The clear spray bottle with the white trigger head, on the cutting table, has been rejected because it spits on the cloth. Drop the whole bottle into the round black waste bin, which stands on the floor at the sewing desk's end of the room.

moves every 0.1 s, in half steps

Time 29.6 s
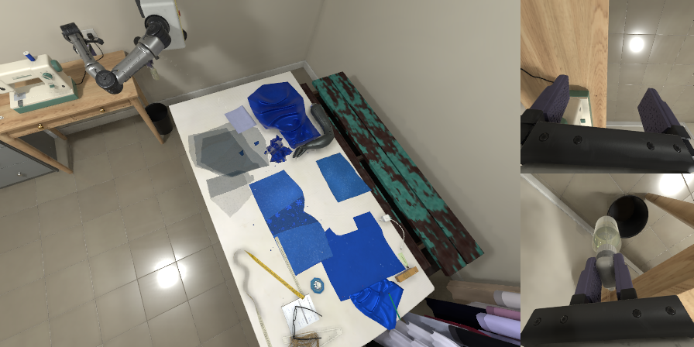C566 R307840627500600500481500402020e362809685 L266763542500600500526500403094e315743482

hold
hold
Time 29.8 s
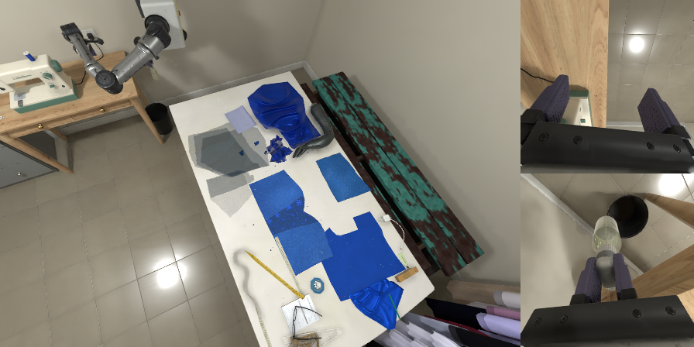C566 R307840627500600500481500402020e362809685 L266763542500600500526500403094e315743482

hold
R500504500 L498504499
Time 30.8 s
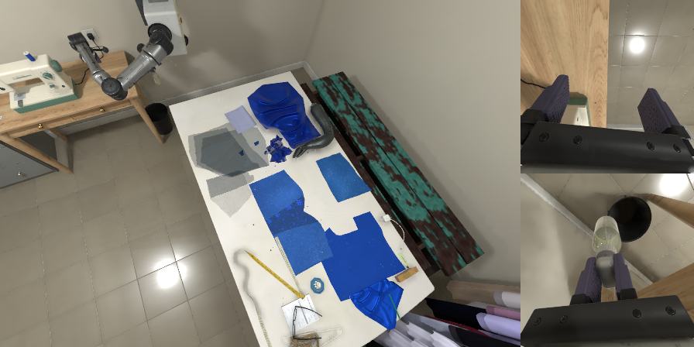C566 R307854627500600500481500402020e363822685 L266777542500600500526500403094e315757482

R500542500e500542500 L500542500e500542500
R500542500e500542500 L500542500e500542500
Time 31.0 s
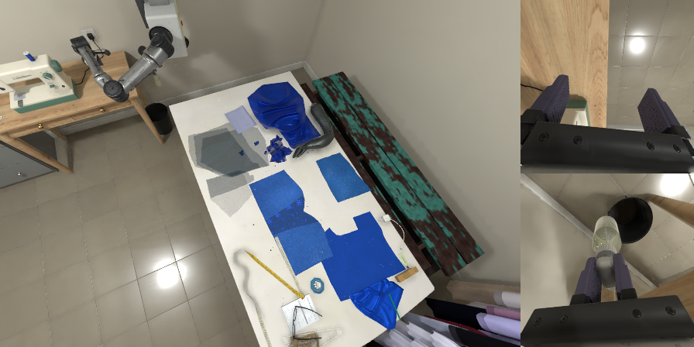C566 R307859627500600500481500402020e363826685 L266782542500600500526500403094e316761482

R500540500e500542500 L500540500e500542500
R500542500e500542500 L500542500e500542500
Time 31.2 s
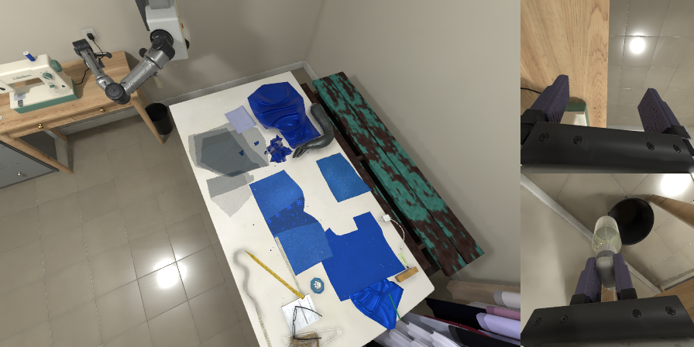C566 R307863627500600500481500402020e363831685 L266786542500600500526500403094e316765482

R500540500e500542500 L500542500e500542500
R500540500e500542500 L500542500e500542500
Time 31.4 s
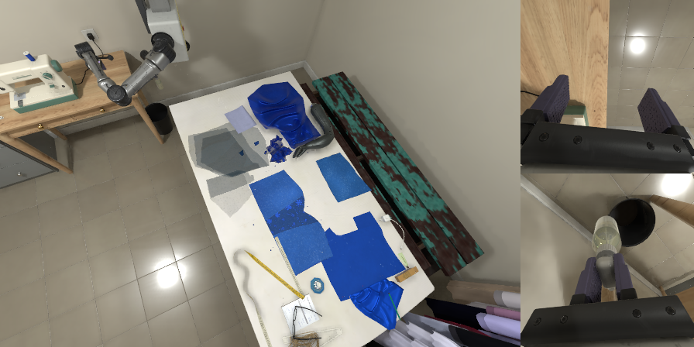C566 R307867627500600500481500402020e363835685 L266791542500600500526500403094e316770482

R500538500e500542500 L500540500e500540500
R500538500e500542500 L500538500e500540500
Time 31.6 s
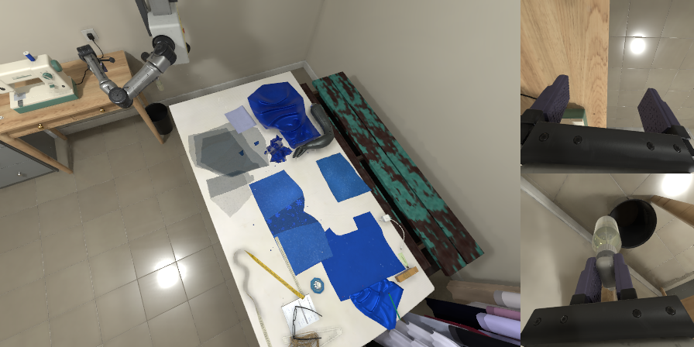C566 R307872627500600500481500402020e363839685 L266795542500600500526500403094e316774482

R500542500e500542500 L500542500e500542500
R500542500e500544500 L500542500e500542500
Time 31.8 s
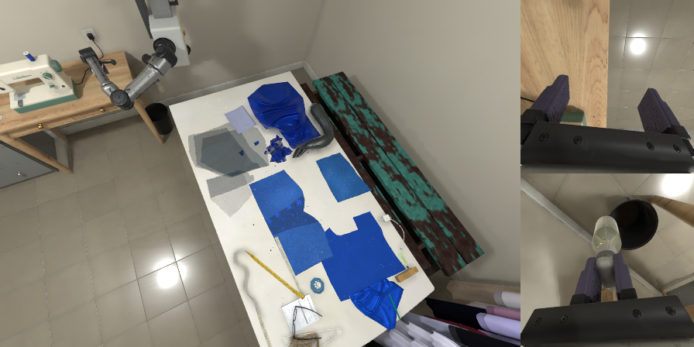C566 R307876627500600500481500402020e363844685 L266799542500600500526500403094e316778482

R500544500e500544500 L500544500e500544500
R500544500e500544500 L500544500e500544500
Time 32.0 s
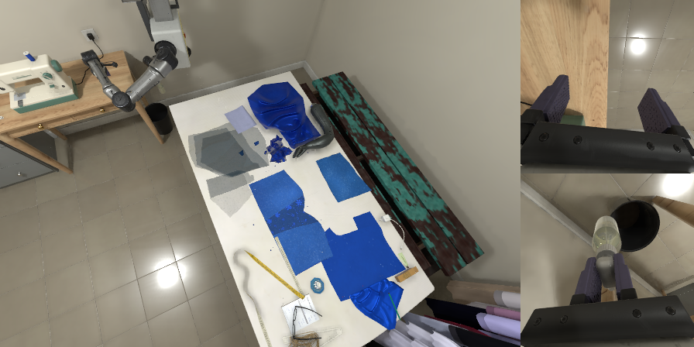C566 R307880627500600500481500402020e363848685 L266803542500600500526500403094e316783482

R500544500e500544500 L500546500e500544500
R500542500e500544500 L500544500e500544500
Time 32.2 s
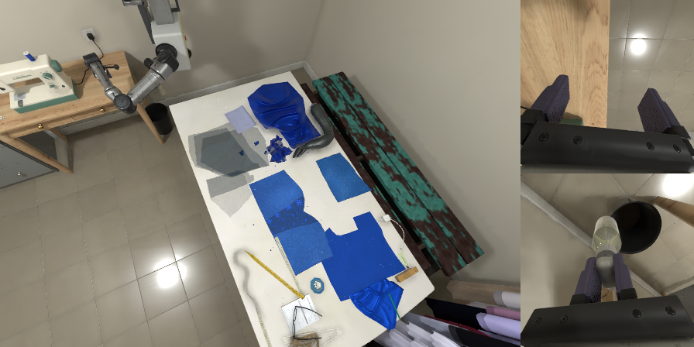C566 R307885627500600500481500402020e363853685 L266808542500600500526500403094e316787482

R500540500e500544500 L500542500e500542500
R500540500e500544500 L500542500e499542502
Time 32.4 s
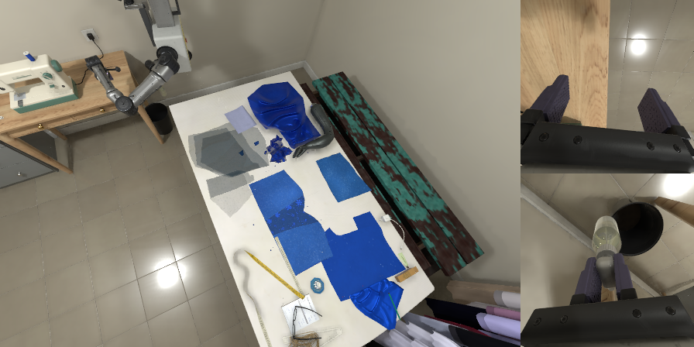C566 R307889627500600500481500402020e363857685 L266813542500600500526500403094e316792482

R500542500e500544500 L500544500e500544500
R500544500e500544500 L500544500e499546502
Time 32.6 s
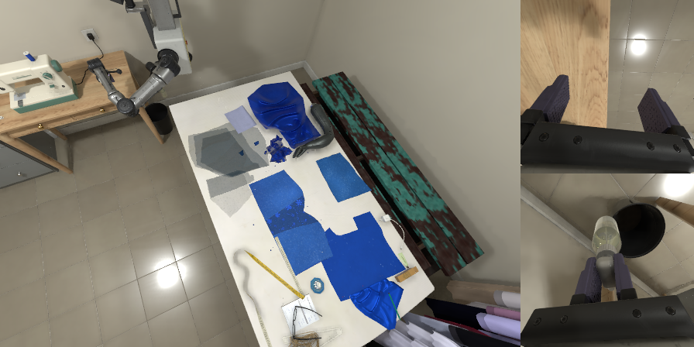C566 R307894627500600500481500402020e363862685 L266817542500600500526500403094e316796482

R500542500e500544500 L500542500e499544502
R500540500e498544499 L499540502e497540501
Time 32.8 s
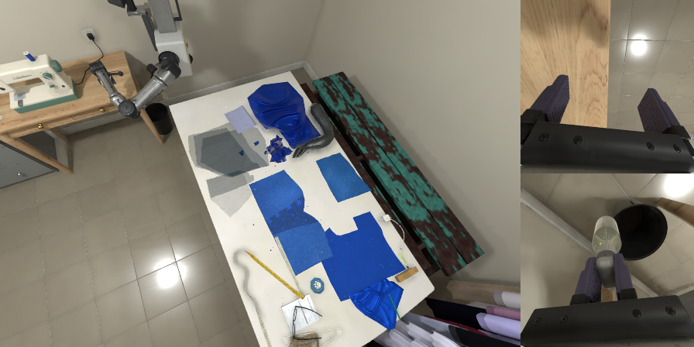C566 R307898627500600500481500402020e363866685 L266822542500600500526500403094e316801482

R498532499e498544499 L500534500e497538501
R498524499e498538499 L498524499e497530501
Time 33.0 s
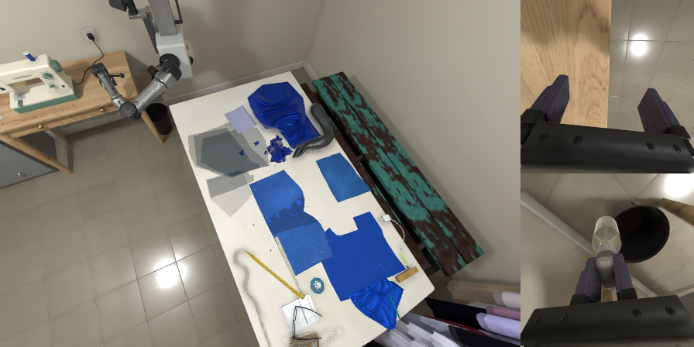C566 R307902627500600500481500402020e362871685 L266825542500600500526500403094e315805482

R500514500e500522500 L498514499e498518499
R500506500
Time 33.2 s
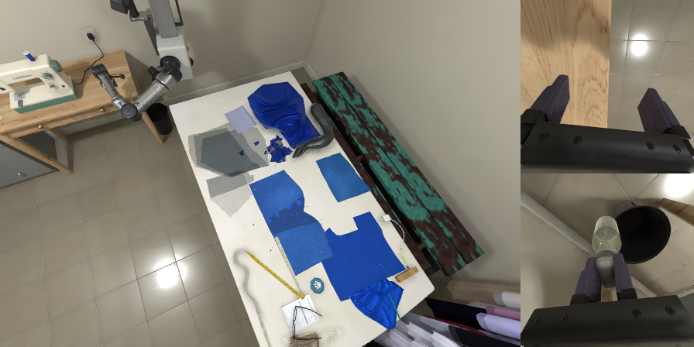C566 R307904627500600500481500402020e362874685 L265827542500600500526500403094e315807482

hold
hold
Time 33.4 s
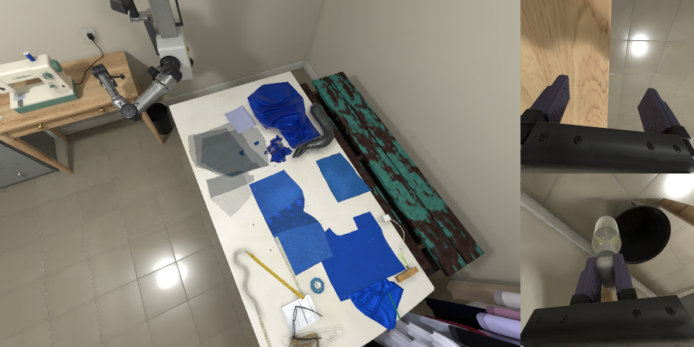C566 R307904627500600500481500402020e362874685 L265827542500600500526500403094e315807482

hold
hold
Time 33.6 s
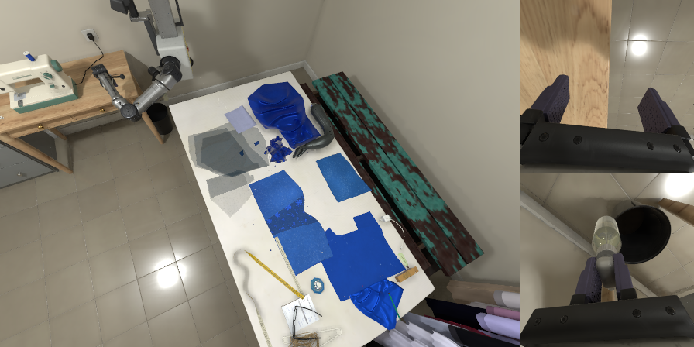C566 R307904627500600500481500402020e362874685 L265827542500600500526500403094e315807482

R483518488499500504500
R464538475495500509500
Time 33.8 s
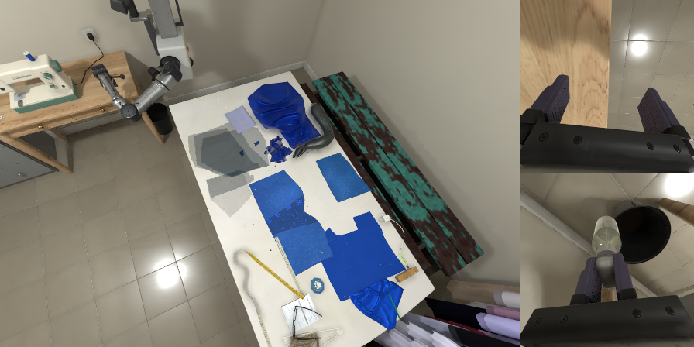C566 R306905627499600500481500402020e362874684 L266827542500600500526500403094e315807482

R446558461492500512500
R437570456493500515500
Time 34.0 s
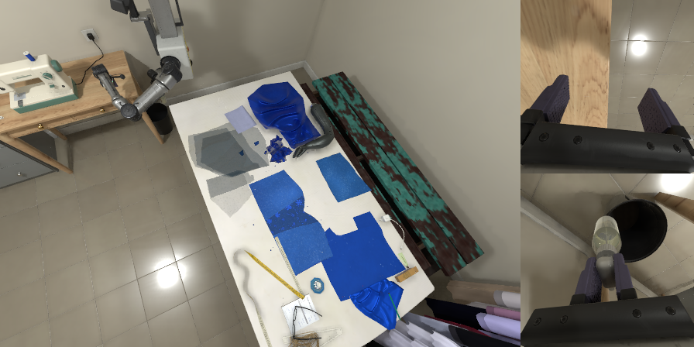C566 R300911623495600498481497402020e359875682 L266827542500600500526500403094e315807482

R439582456494500511500
R447588463
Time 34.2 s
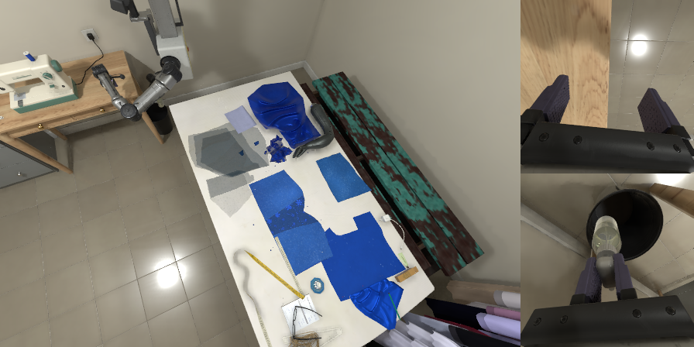C566 R294919618491599496481494402020e356876679 L265827542500600500526500403094e315807482

R462596475500500500500
R473604485
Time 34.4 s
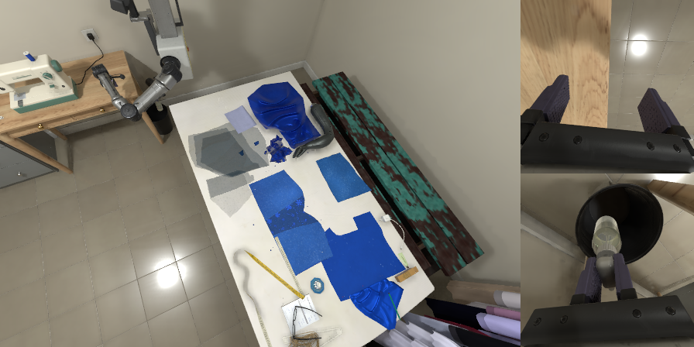C566 R289929615491599496481494402020e352877675 L265827542500600500526500403094e315807482

R482608492501500496500
R484610492502500494500
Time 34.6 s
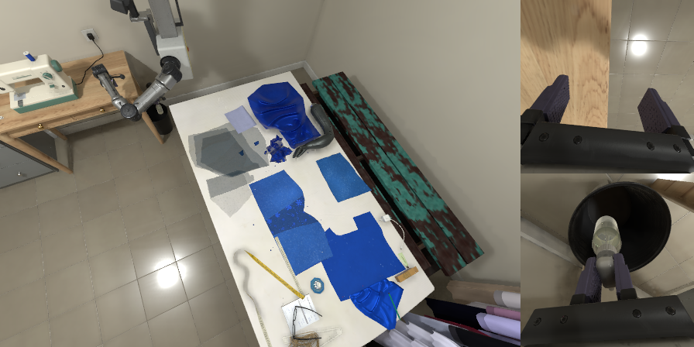C566 R288941614492600496481495402020e349877672 L265827542500600500526500403094e315807482

R484608492
R482608492503500497500e449500458
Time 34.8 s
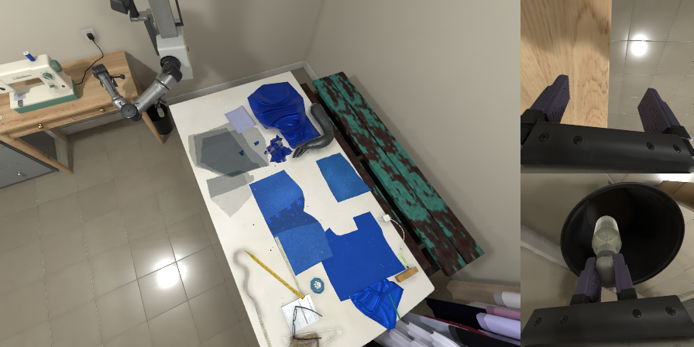C566 R286952614493600497481496402020e345878667 L266827542500600500526500403094e315807482

R484608492502500494500
R483604494502500494500
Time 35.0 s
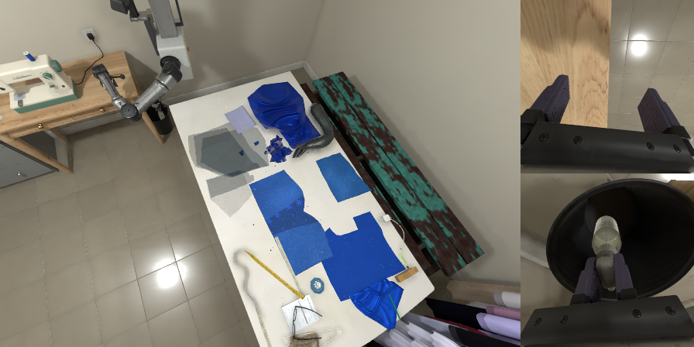C566 R284964613495600498481497402020e338877662 L266827542500600500526500403094e315807482

R487584494502500494500
R491556495504500495500
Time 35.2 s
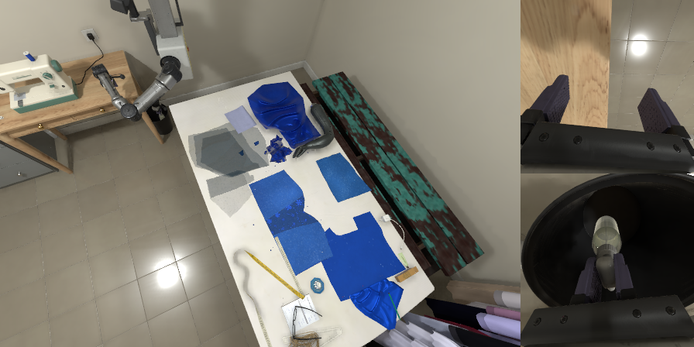C566 R283973612497600498481498402020e332876656 L265827542500600500526500403094e315807482

R496528499
hold
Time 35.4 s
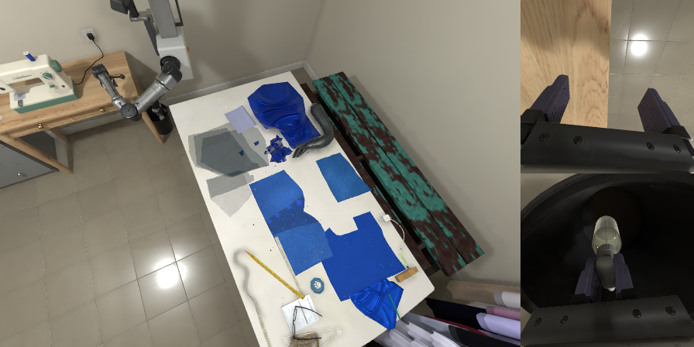C566 R282977612499600499481499402020e328875652 L265827542500600500526500403094e315807482

hold
hold
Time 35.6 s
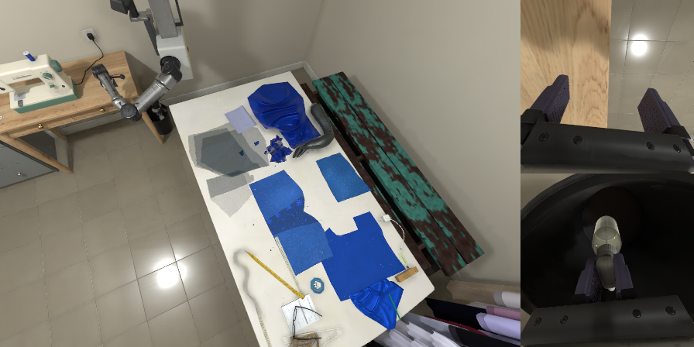C566 R282977612499600500481499402020e328875652 L265827542500600500526500403094e315807482

R500500500
hold
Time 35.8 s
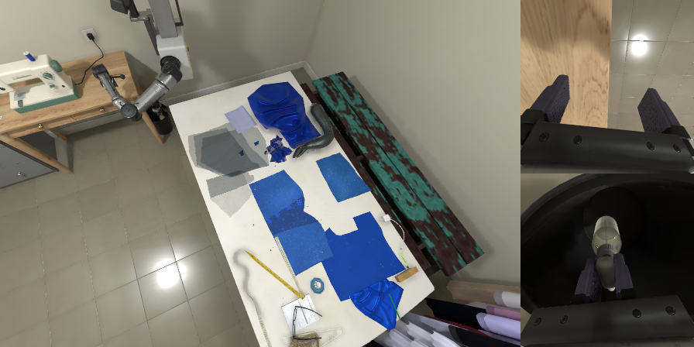C566 R282977612499600500481499402020e328875652 L266827542500600500526500403094e315807482

hold
hold
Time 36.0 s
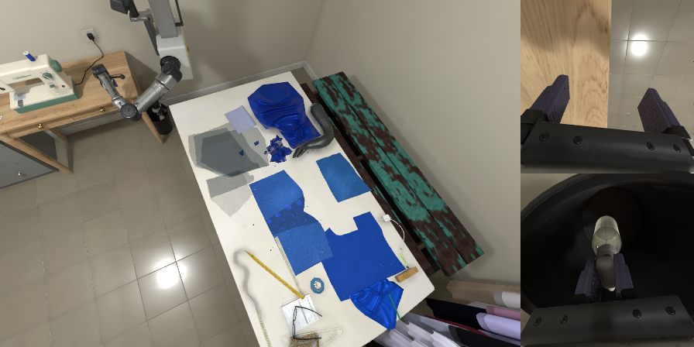C566 R282977612499600500481499402020e328875652 L265827542500600500526500403094e315807482

R500500500501500498526
R500500500
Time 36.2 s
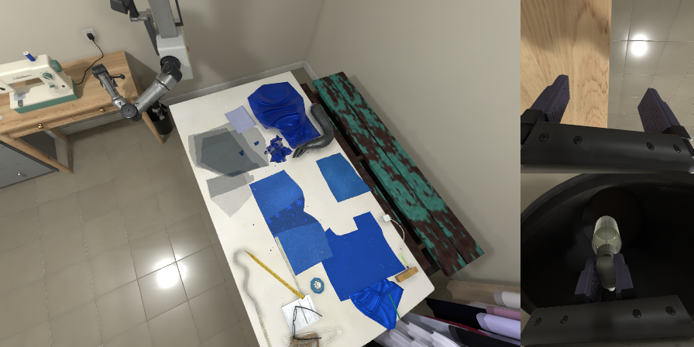C566 R282977612499600500481500402020e328875652 L266827542500600500526500403094e315807482

L500500500
hold
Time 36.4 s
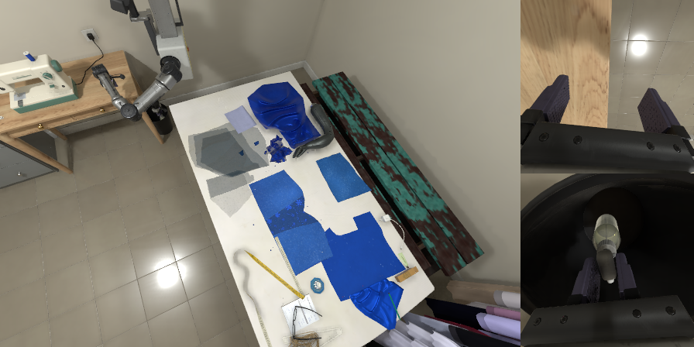C566 R282977612499600500481500402029e327875651 L265827542500600500526500403094e315807482

hold
hold
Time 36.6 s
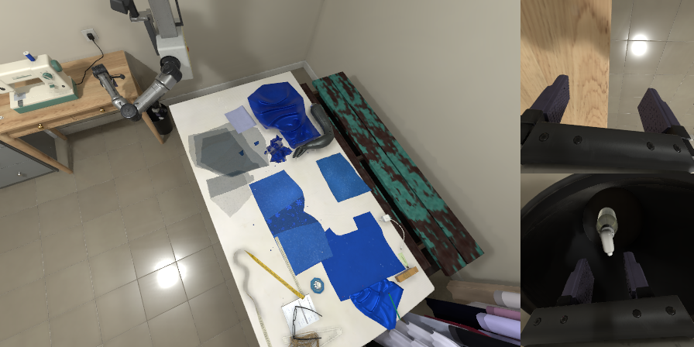C566 R282977612499600500481500402046e328875651 L266827542500600500526500403094e315807482

R500500500500500500540
R500480500500500500540
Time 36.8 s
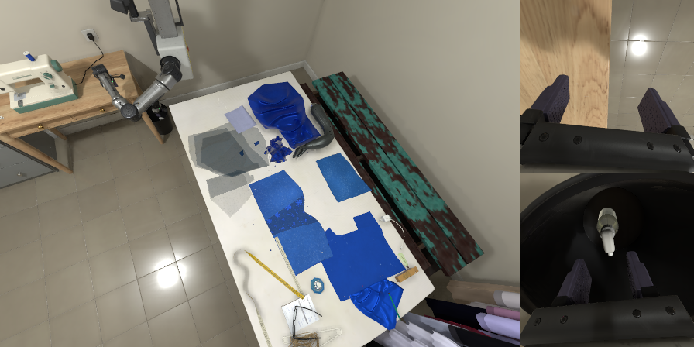C566 R282977612499600500481500402054e328875651 L266827542500600500526500403094e315807482

R500452500500500500539
R504426501
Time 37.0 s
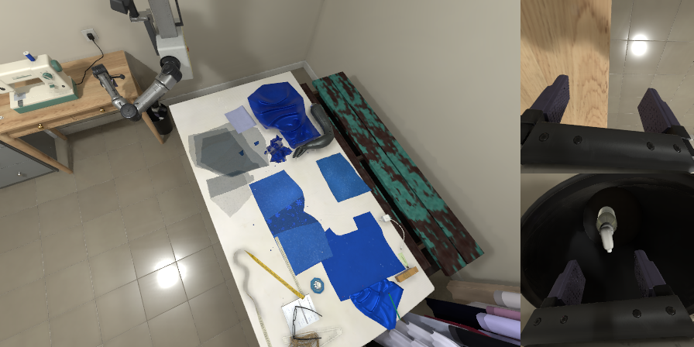C566 R282972612499600500481500402072e331876655 L265827542500600500526500403094e315807482

R508410501
R520404498
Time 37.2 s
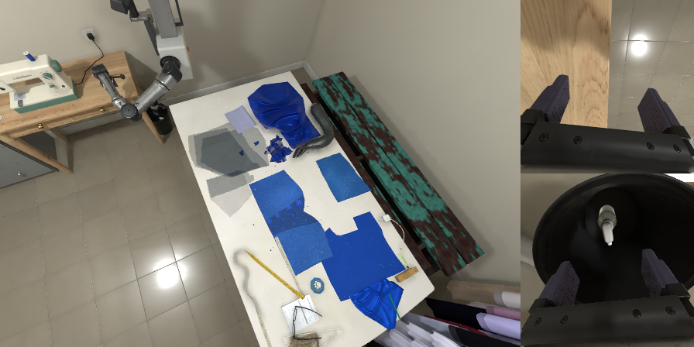C566 R283963612499600500481500402088e336877660 L266827542500600500526500403094e315807482

R532408494e551504542
R552418490500500500500
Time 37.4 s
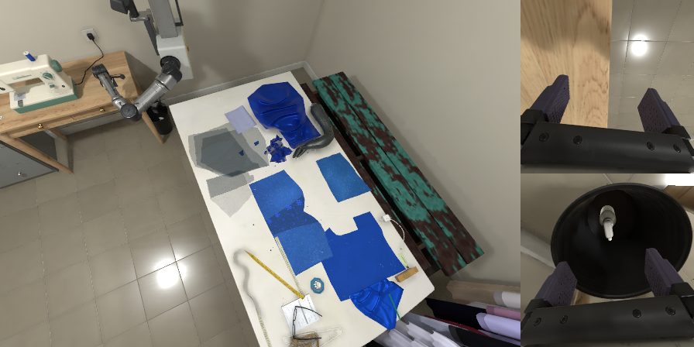C566 R286954611499600500481499402093e341878664 L265827542500600500526500403094e315807482

R568428487
R574442487
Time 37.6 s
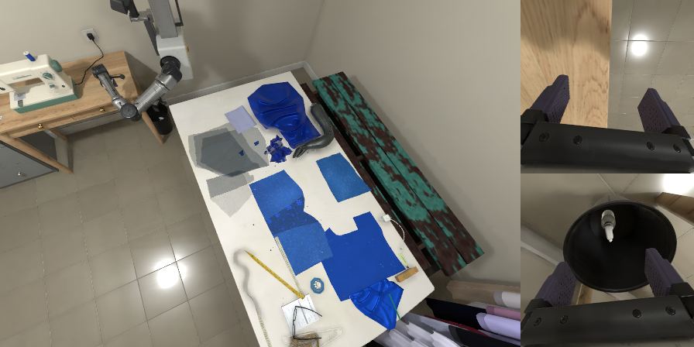C566 R292946610499600499481499402093e348878666 L265827542500600500526500403094e315807482

R567456489
R545472492
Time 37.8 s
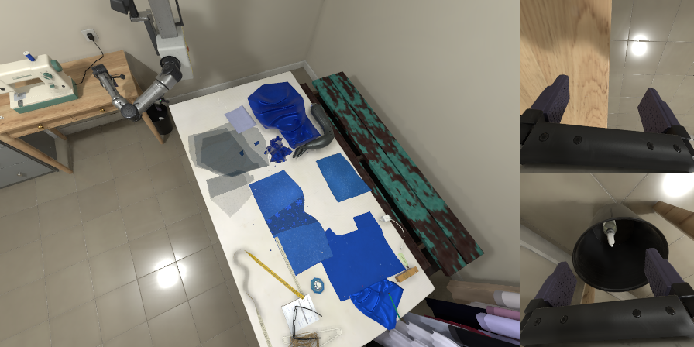C566 R299941609499600499481499402093e354877668 L266827542500600500526500403094e315807482

hold
R503498499
